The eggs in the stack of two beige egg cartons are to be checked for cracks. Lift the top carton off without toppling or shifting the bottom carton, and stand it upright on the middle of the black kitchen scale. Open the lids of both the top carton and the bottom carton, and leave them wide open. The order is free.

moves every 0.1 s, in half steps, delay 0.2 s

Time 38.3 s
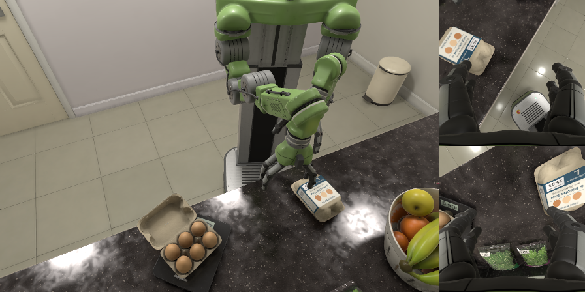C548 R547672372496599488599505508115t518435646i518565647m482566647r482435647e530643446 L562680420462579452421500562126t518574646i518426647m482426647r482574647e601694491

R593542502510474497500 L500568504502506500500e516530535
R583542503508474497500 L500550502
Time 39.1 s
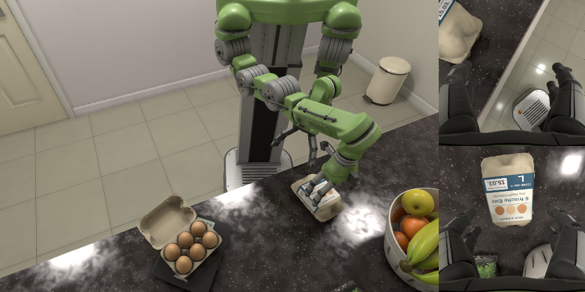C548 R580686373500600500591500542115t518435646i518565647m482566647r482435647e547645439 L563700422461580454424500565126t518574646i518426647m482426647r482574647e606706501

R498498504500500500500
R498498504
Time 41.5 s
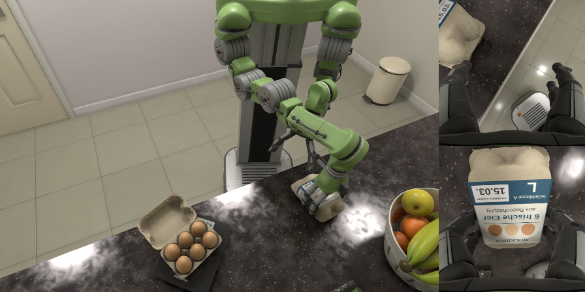C548 R579701374500600500588500547099t518442647i518557647m482561647r482443646e545650443 L561703417463580452421500561126t518574646i518426647m482426647r482574647e604708497

Rt500523500i500468499m500466500r500535498 L502510498
Rt500528499i500460497m500460498r500542496 L500512500
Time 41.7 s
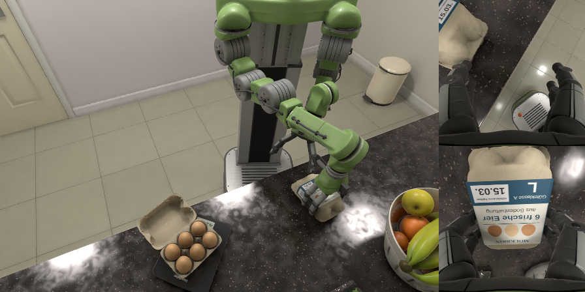C548 R579701374500600500588500547099t518441647i518557646m482561647r482442646e545651443 L562704416463580453421500561126t518574646i518426647m482426647r482574647e604708497

L500512500i500497499
R498498502504500496500e497510494 Li500496498
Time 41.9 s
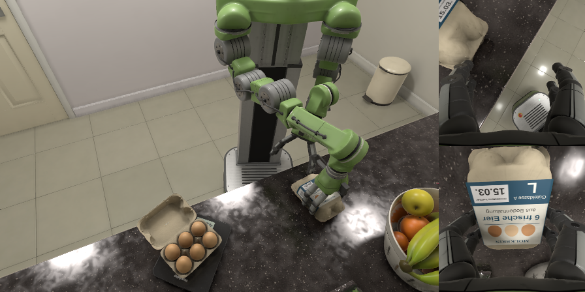C548 R579701374500600500588500547096t518443647i518555647m482558647r482444646e545651443 L562704416463580452421500561126t518574646i518429648m482426647r482574647e604709497

R498496500505500491500e491514489 L498508500i500496498
R496494500507500487500 L498508500i500495498
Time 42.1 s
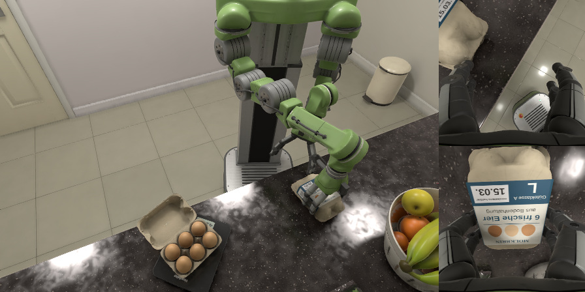C548 R579701374500600500588500547095t518444647i518555647m482557647r482444646e545651443 L562705416464579451421501561126t518574646i518429648m482426647r482574647e604709498

R494490501510498481500e478510484
R492488499513498474500e474512479 L498502502i500494498
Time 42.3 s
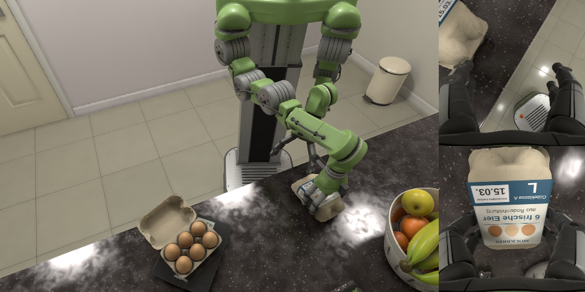C548 R579701374503600502588496547095t518444647i518555647m482557647r482444646e544652441 L562705416464579451421502561126t518574646i518428647m482426647r482574647e604710497

R490486499515500470500e467508475 L494494505
R488486497517500468500 L491484509i500493498
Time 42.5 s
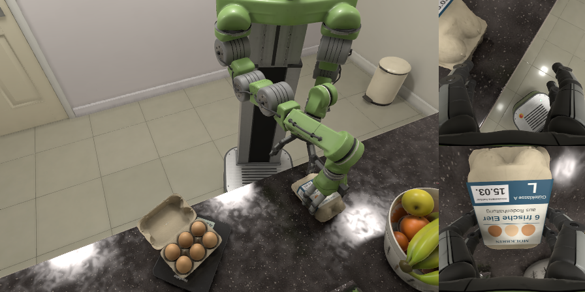C548 R579700374508600504588491547095t518444647i518555647m482557647r482444646e543653440 L562705416464579451421501561126t518574646i518429647m482426647r482574647e604710497

R486486498518500466500 L489476509
R486486498518500464500 L491472507i500501500
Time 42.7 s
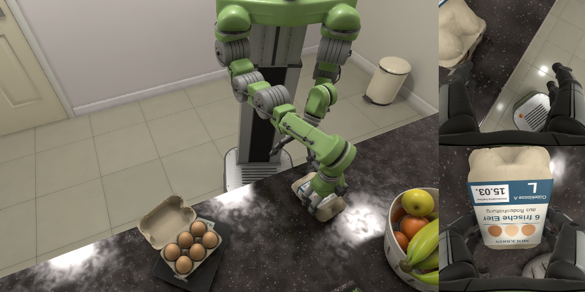C548 R578699374517598509587480546095t518444647i518555647m482557647r482444646e540653438 L562705416464580452421501561126t518574646i518427647m482426647r482574647e604710497

R485486496518500464500 L492468501i500504501
R485488496518500466500 L492470499
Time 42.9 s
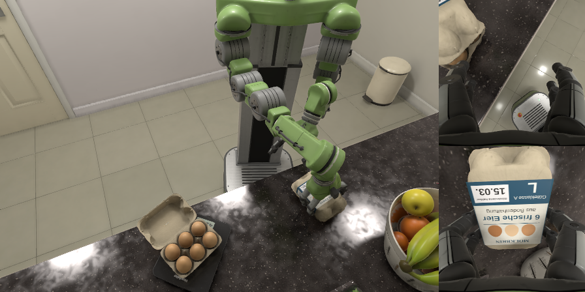C548 R577697373528595516584468544095t518444647i518555647m482557647r482444646e536653436 L561703417464580452421500561126t518574646i518422645m482426647r482574647e603709496

R488492497511500475500 L494478499i500502501
R494496501505500487500
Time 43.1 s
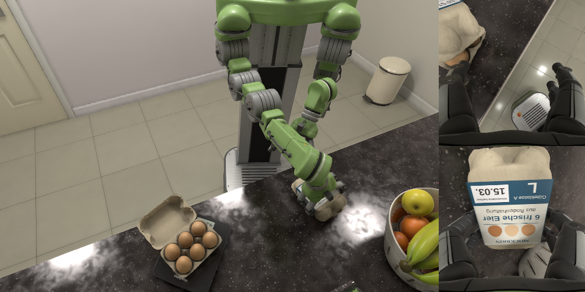C548 R576695373540589522579455542095t518444647i518555647m482557647r482445646e532652433 L560700417463580452421500561126t518574646i518424646m482426647r482574647e603707495

hold
hold
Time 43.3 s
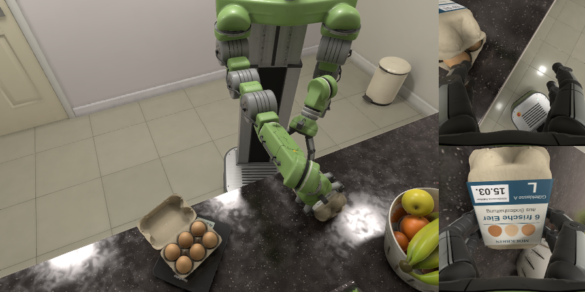C548 R575694372548584526574445539095t518444647i518555647m482557647r482445646e529651431 L559698417463580452421500561126t518574646i518426646m482426647r482574647e602705494

Rt500523500i500465498m500465499r500537498 L507498491
Rt500511501i500484501m500484501r500517501 L510498481
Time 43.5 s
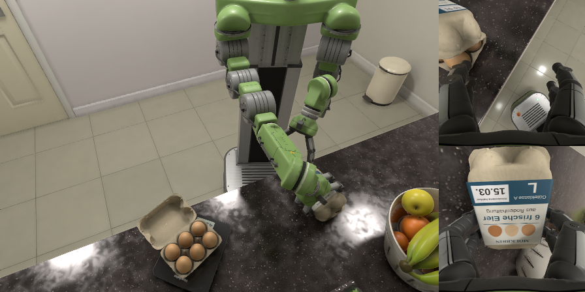C548 R575694372549583527573444539095t518444647i518555647m482557647r482445647e528651431 L559697417463580452421500561126t518574646i518426647m482426647r482574647e602705494

R498498502t500499500i500500501m500501500r500499500 L510496479
R496494502i500501500 L503494488
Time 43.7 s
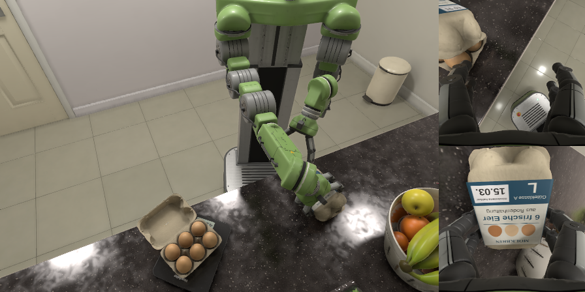C548 R575694372549583526573444539095t518444647i518555647m482557647r482445647e528651431 L560697416463580452421500561126t518574646i518426647m482426647r482574647e602705493

R490484499498500500500t500498500i500501500m500501500r500498500e495492494 L499492494
R483470496496500504500t500498500i500502500m500502500r500498500 L496490498
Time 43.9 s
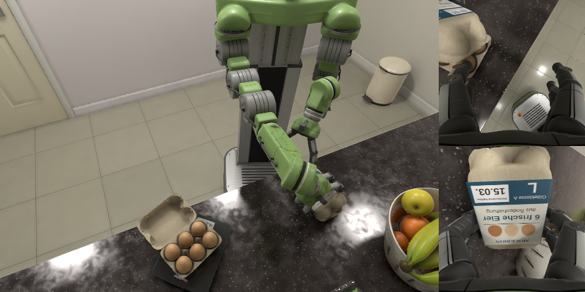C548 R575694372549583527573444539097t518443647i518556647m482558647r482444647e528651431 L561697414463580452421500561126t518574646i518426647m482426647r482574647e602704491

R473450493493500513500t500497500i500504500m500504500r500497500 L494486499498500500500
R463438490490500521500t500491500i500509500m500510500r500491500e500446498 L490482497496500502500
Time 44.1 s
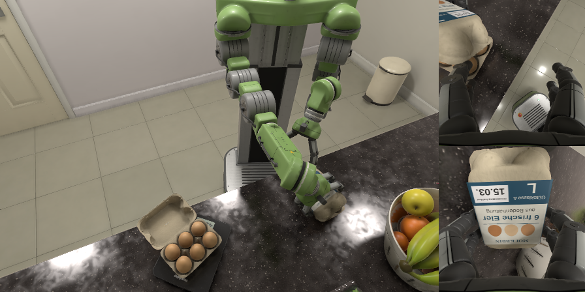C548 R575693372549583526573444539099t518442647i518557647m482559647r482442646e528651430 L561696413463580452421500561126t518574646i518427647m482426647r482574647e602704491

R459434492486500524500t500487500i500514500m500512500r500487500 L483476494494500503500
R459440496487500526500t500488500i500513500m500510500r500487500 L475470491494500505500
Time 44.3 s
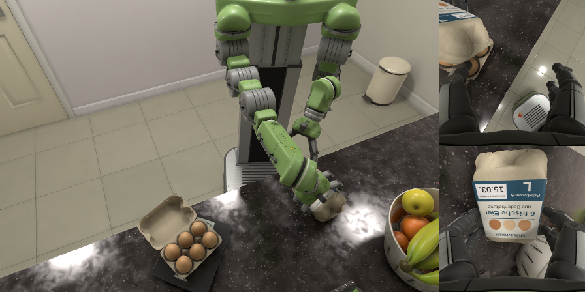C548 R572689370546585525575448540102t518440647i518558647m482561647r482441647e528646430 L560695412463580452421500561126t518574646i518427647m482426647r482574647e601703490

R462450502487500526500 L466466485492500505500
R466456504487500526500e510466515 L458466480491500507500
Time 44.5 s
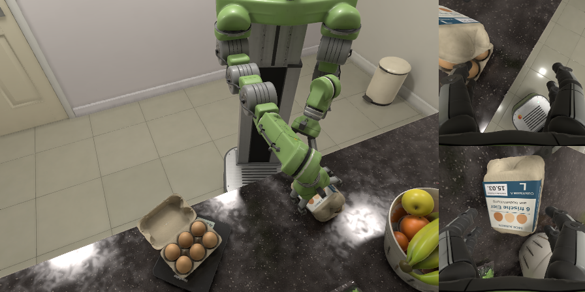C548 R568682369539590521579456542117t518433647i518566647m482569647r482434647e528641430 L559693411463579451421500561126t518574646i518427647m482426647r482574647e601702489

R470466505487500526500e512480515 L451472477491500507500e477494476
R476470505487500526500e516482516 L447478475491500507500e478494482
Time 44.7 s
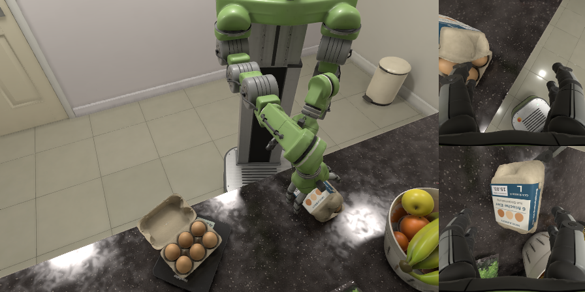C548 R564677368531594516583465544126t518427647i518574647m482574647r482426646e528636432 L556689410461577449421500561126t518574646i518427647m482426647r482574647e599701486

R485478506487500528500e520488516 L445486474489500507500e487494491
R491488507487498526500 L445496474489500509500
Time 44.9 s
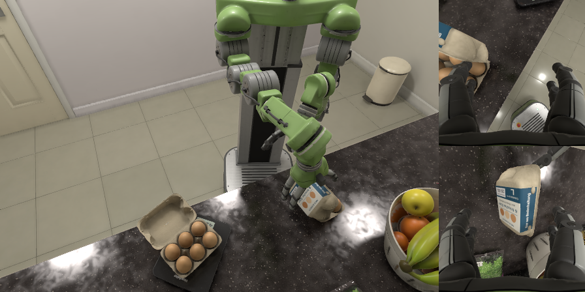C548 R560674368522597512586475545126t518426647i518574647m482574647r482426647e529634433 L551687407460574447421500561126t518574646i518427647m482426647r482574647e596701484

R497492506492500517500 L445506474489500509500
L452512481491500509500
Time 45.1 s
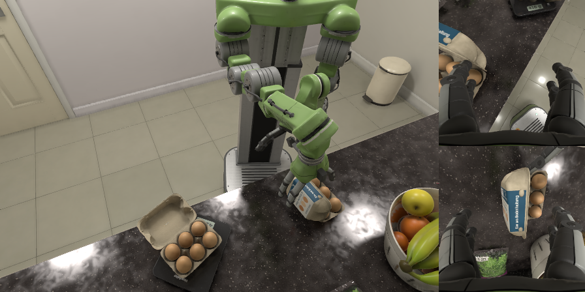C548 R558671368513599507587485546126t518426647i518574647m482574647r482426647e531632435 L545685404458572444421501561126t518574646i518427647m482426647r482574647e594700482

R498492504 L481500514492500505500
R498488504 L516480553
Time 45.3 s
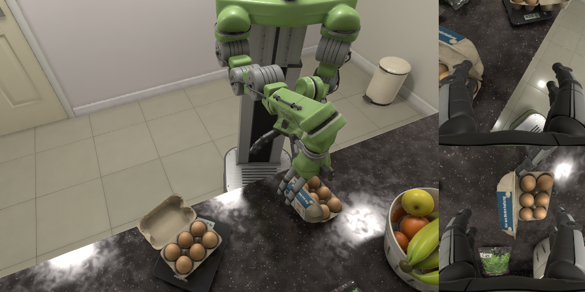C548 R558671368507600503588493547126t518426647i518574647m482574647r482426647e533632437 L539685401456569442420500561126t518574646i518427647m482426647r482574647e592700481

R499484506 L539466578
R501484506 L543464584e518502532
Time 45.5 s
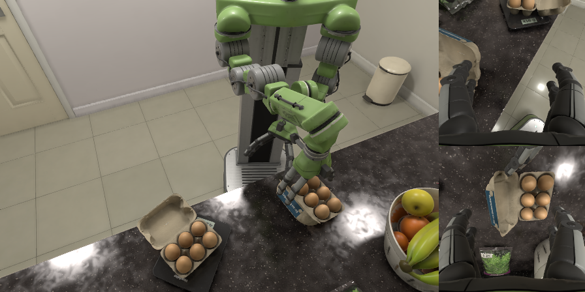C548 R557670368506600503588493547126t518426647i518574647m482574647r482426647e533631437 L536686401455566440420500561126t518574646i518427647m482426647r482574647e592702482

R500488504 L536470571
R500492502 L525478550
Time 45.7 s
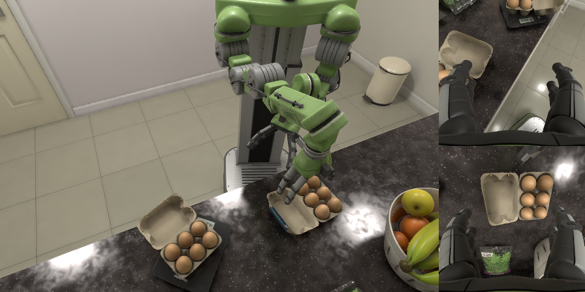C548 R557669368506600504588493547126t518426647i518574647m482574647r482426647e533630437 L540683408455565439420501560126t518574646i518427647m482426647r482574647e594702487

L513490525
R498498502
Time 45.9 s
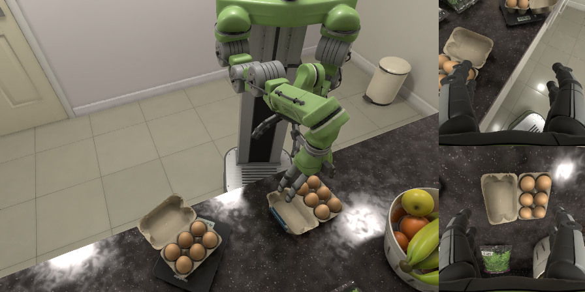C548 R558667369506600503588493547126t518426647i518574647m482574647r482426647e533629437 L544679416454565439420501560126t518574646i518427647m482426647r482574647e595703490

hold
hold
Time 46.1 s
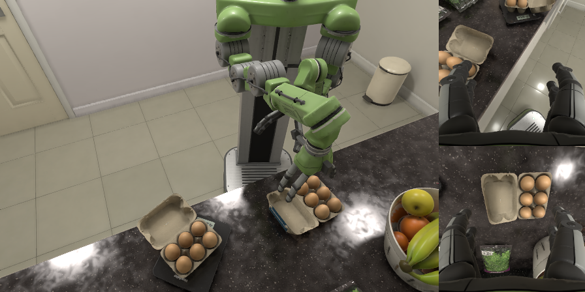C548 R558667368506600504588493547126t518426647i518574647m482574647r482426647e533628437 L546678419454565439420501561126t518574646i518427647m482426647r482574647e596702491

hold
hold
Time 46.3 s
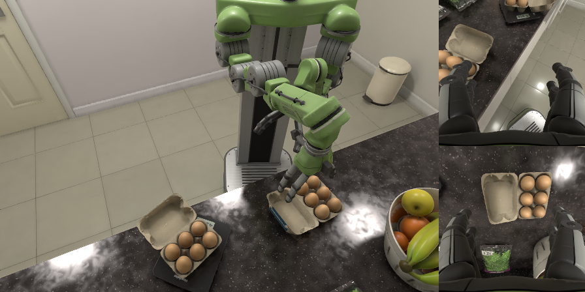C548 R558667368506600504588493547126t518426647i518574647m482574647r482426647e533628437 L546678419455566440420501561126t518574646i518427647m482426647r482574647e596702491

R498500504 L500500504
R496500504
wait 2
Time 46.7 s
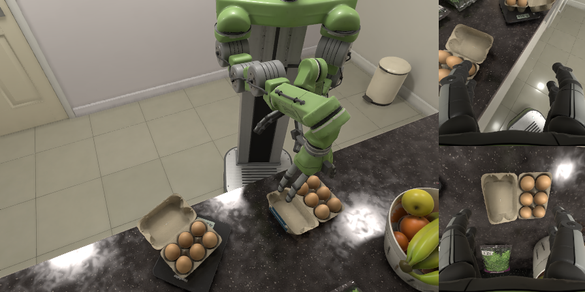C548 R558667368506600503588493547126t518426647i518574647m482574647r482426647e533628437 L546678419455566440420501561126t518574646i518427647m482426647r482574647e596702491

hold
hold
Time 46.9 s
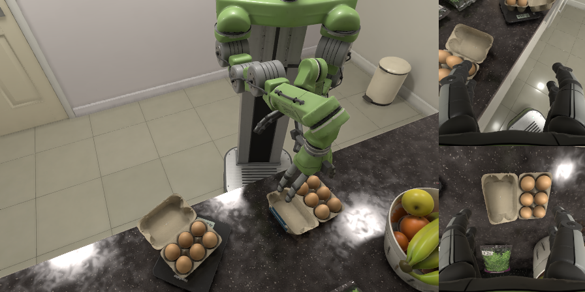C548 R557667368506600503588493547126t518426647i518574647m482574647r482426647e533628437 L546678419455566440420501561126t518574646i518427647m482426647r482574647e597702491

hold
hold
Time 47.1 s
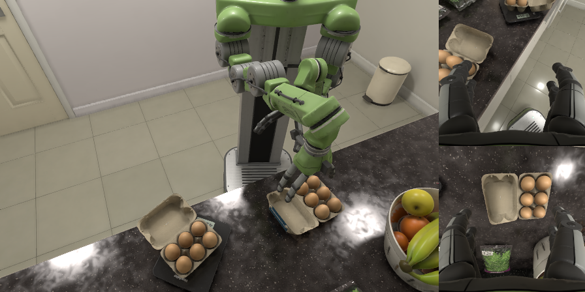C548 R557667368506600503588493547126t518426647i518574647m482574647r482426647e533629437 L546678419455566440420501561126t518574646i518427647m482426647r482574647e597702491

hold
hold
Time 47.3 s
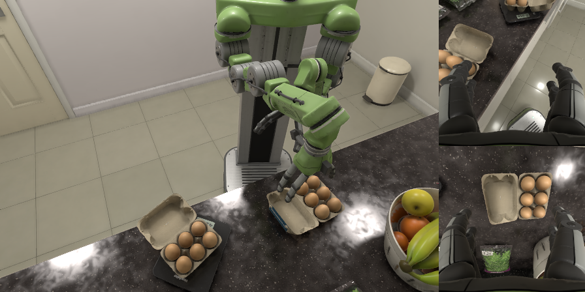C548 R557667368506600503588493547126t518426647i518574647m482574647r482426647e533628437 L546678419455566440420501561126t518574646i518427647m482426647r482574647e597702491

hold
hold
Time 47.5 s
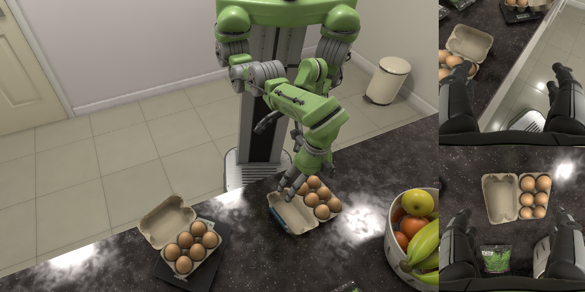C548 R557667368506600503588493547126t518426647i518574647m482574647r482426647e533628437 L546678419455566440420501561126t518574646i518427647m482426647r482574647e597702491

done
